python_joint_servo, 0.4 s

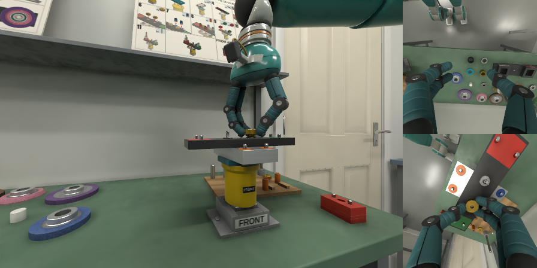R joints 128 82 -81 124 115 -91 41, 396 -200 169, 0 0 -100, 88 48 1, 13, tips 0 -14 144, 12 18 146, -12 14 146. L joints 144 90 -82 131 129 -96 -19, 320 210 233, 0 -1 -100, 4 100 -1, 64, tips 0 41 145, 12 -40 147, -12 -40 147. Torso joints 408. Base. Head -18 0. Camera 185 -28 159, 95 -31 0, -31 -95 0
right.servo_j([2.239, 1.435, -1.407, 2.157, 2.002, -1.582, 0.712])
right.gripper.move(0.013)
right.move_thumb(0.000, -0.014, 0.144)
right.move_index(0.012, 0.018, 0.146)
right.move_middle(-0.012, 0.014, 0.146)
left.servo_j([2.514, 1.569, -1.426, 2.286, 2.249, -1.669, -0.331])
left.gripper.move(0.064)
left.move_thumb(0.000, 0.041, 0.145)
left.move_index(0.012, -0.040, 0.147)
left.move_middle(-0.012, -0.040, 0.147)
torso.move(0.408)
base.move(0.000, 0.000, 0.000)
head.move(-0.315, 0.001)

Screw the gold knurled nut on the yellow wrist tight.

right.servo_j([2.313, 1.427, -1.500, 2.157, 2.017, -1.542, 1.596])
right.gripper.move(0.000)
right.move_thumb(0.000, 0.011, 0.130)
right.move_index(0.012, -0.006, 0.136)
right.move_middle(-0.012, -0.005, 0.138)
left.servo_j([2.514, 1.570, -1.426, 2.284, 2.249, -1.670, -0.332])
left.move_index(0.012, -0.039, 0.147)
left.move_middle(-0.012, -0.039, 0.147)
head.move(-0.313, 0.001)
